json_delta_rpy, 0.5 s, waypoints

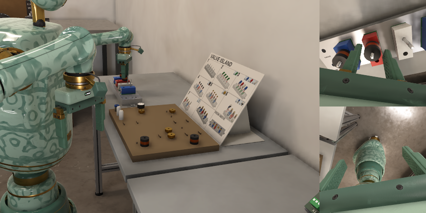R 311 -340 182, 0 0 -100, -50 -86 0, 110. L 255 656 70, 0 0 -100, -15 -99 0, 42. Base. Camera 531 -1057 520, -5 94 -34, 100 6 3

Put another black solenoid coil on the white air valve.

{"right": {"position": {"x": 0.0, "y": -0.1, "z": 0.0}}, "left": {"position": {"x": 18.0, "y": -68.3, "z": 42.0}, "rotation": {"roll": -0.2, "pitch": 0.2, "yaw": -9.0}, "grip": 0.41}, "base": {"forward": 0.0, "left": 0.1, "turn_left": 0.0}}
